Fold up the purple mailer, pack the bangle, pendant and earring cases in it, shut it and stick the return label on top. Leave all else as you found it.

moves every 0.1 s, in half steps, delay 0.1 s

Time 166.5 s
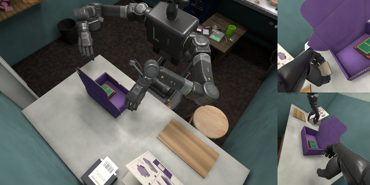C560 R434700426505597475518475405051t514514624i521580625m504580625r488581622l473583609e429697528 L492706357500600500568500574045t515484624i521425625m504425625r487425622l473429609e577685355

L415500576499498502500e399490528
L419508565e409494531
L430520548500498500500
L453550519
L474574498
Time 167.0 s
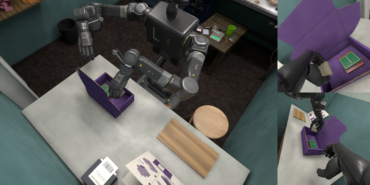C560 R434700427505597475518475405051t514514624i521580625m504580625r488581622l473583609e429697528 L471709372501600500566500575045t515484624i521425625m504425625r487425622l473429609e557685362

L492592489501500503500
L501590494
L503578499e510538498
L502556501
L502530501
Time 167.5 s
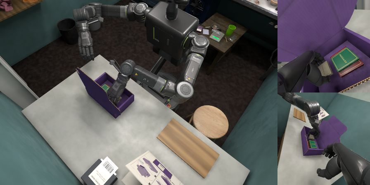C560 R434700426505597475518475405051t514514624i521580625m504580625r488581622l473583609e429697528 L469730370500600500566500575045t515484624i521425625m504425625r487425622l473429609e559696361

hold
hold
hold
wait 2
L505498498
hold
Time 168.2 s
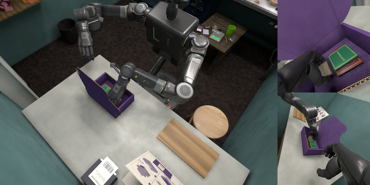C560 R434700426505597475518475405051t514514624i521580625m504580625r488581622l473583609e429697528 L469733370500600500566500575045t515484624i521425625m504425625r487425622l473429609e560697361

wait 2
Lt501482497i500509498m499505499
Lt500493500i500503500m500502500r500501500
Lt500501500i500499500m500499500r500499500
Lt500501500i500499500m501499500l500498500
Lt500501500i500498500m500498500r500498500l500497500
Lt500502500i500498500m500498500r500497500l500497500
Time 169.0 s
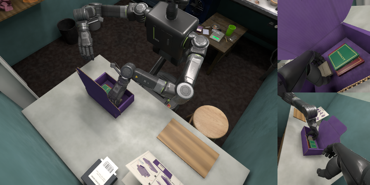C560 R434700426505597475518475405051t514514624i521580625m504580625r488581622l473583609e429697528 L469733370500600500566500575049t515487625i521423626m504423626r487423622l473428609e560697361

Lt500504500i500495500m500495500r500494500l500494500
Lt500507500i500491500m500491500r500491500l500485500
Lt500505500
hold
Ll500498500
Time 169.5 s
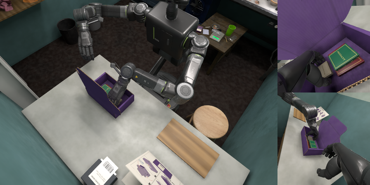C560 R434700426505597475518475405051t514514624i521580625m504580625r488581622l473583609e429697528 L469733370500600500566500575064t515493625i521414626m504414626r487414622l473412609e560697361

hold
Lt500499500
Lt500499500
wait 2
L503452499
L503406499
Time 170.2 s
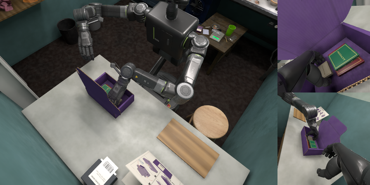C560 R434700426505597475518475405051t514514624i521580625m504580625r488581622l473583609e429697528 L469732370500600500566500575064t515493625i521414626m504414626r487414622l473411609e560696361

L506378505
L512384512t500498500i500502500m500502500r500502500l500501500
L516388517500502500500t500496500l500502500e491438505
L516392517501506498500t501487499i500506500m500504499r500505500l500505500e495436506
L505388509501512498500t500497500i500503500m500504500l500503500
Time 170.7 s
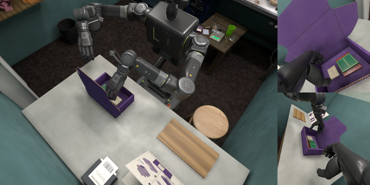C560 R434700426505597475518475405051t514514624i521580625m504580625r488581622l473583609e429697528 L471708372499600500567500575061t515491625i521415626m504415626r487415622l473413609e558685362

L492384498500516500500t500494500i500504500m500504500r500506500l500506500
R504498497 L484382488500516500500t501481497i500512499m500508499
R505498494502496501500t501503500i500497500m500497500r500497500l500497500 L484380483500516500500t500497500i500505500m500504500r500504500l499503500
R515498478505488503500t501507500m500498500 L484384479500514500500t500499500i500502500m500502500r500503500l499503500
R526500461509478504500t500502500i500498500r500498500l500497500 L486392473499510502500t499508501i500499500m500501500
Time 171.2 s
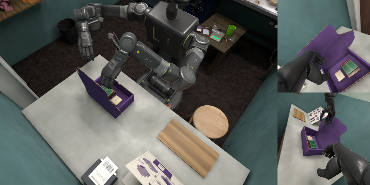C560 R434700426505597476520475405048t515515624i521578625m504578625r488579622l473581609e429697526 L468677371501600500576499565037t516476624i521426625m504423625r487422622l473420610e552666368

R535500444511470505500t500501500i500499500r500495500l500496500 L490410466m500502500
R537502434513464506500t501512498i500493499m500496499r500494500l500494500 L494428463499502502500
R540504428513464509500t500501500i500498500m500498500r500498500l500497500 L494444466
R541508426513462509500t500503500i500494500m500493500r500495500l500494500 L492452467
R542516425513462509500t499501501m500491501r500495500l500495500 L486468466
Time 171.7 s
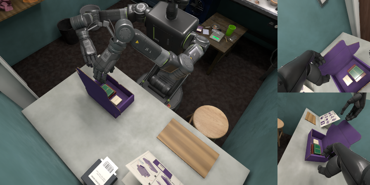C560 R442701411505599487546487412037t516523624i521574625m504575625r488574622l473575609e428695501 L465658363500600501578499562042t515481624i521425625m504425625r487424622l472422610e548655375

R542526420514462507500t500505500i500493500m500489500r500493500l500495500 L478484463
R541534418514464507500t500509500m500495500r500495500l500495500e530488390 L473504460
R540536419512466508500t500504500i500496500m500495500r500495500l499496500e535484393 L471510463
R528524447506476505500t500503500i500495500r500496500l500496500e526486430 L482508478
Rt500502500i500498500m500499500e512496470
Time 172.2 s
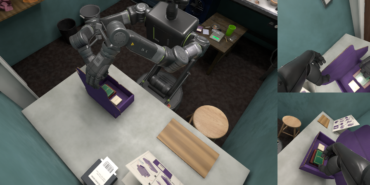C560 R450708394501600499569498428021t515529624i521566625m504565625r488566622l473567609e433693479 L459657354500600501578499562042t515481624i521425625m504425625r487424622l472422610e543652381

Rt501515496i499493498m500496498
Rt500501500i500499500m500499500
Rt501508498i500495499m500497499 L502500501
Rt499494502i500502501m500501501
Ri500501501
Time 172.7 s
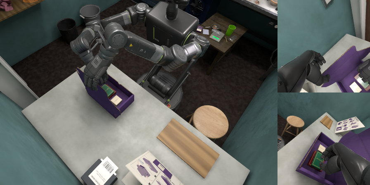C560 R452710391500600500573500431008t516537623i521560624m504560625r488563622l473565609e435693476 L458657353500600500578500563042t515481624i521425625m504425625r487424622l472422610e542652381

hold
hold
R503496499 L504498504
L505498503
hold
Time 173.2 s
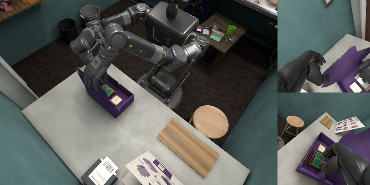C560 R452709391501600500572500431015t515532624i521562626m504562625r488563622l473565609e435693476 L458657353500600500578500563042t515481624i521425625m504425625r487424622l472422610e542652381

hold
hold
R514520489 L504528502r500502500l500501500
R524542478 L504558502t500495500i500502500m500501500r500503500l500503500e520538461
R528558469 L504580500t500498500m500502500l500501500
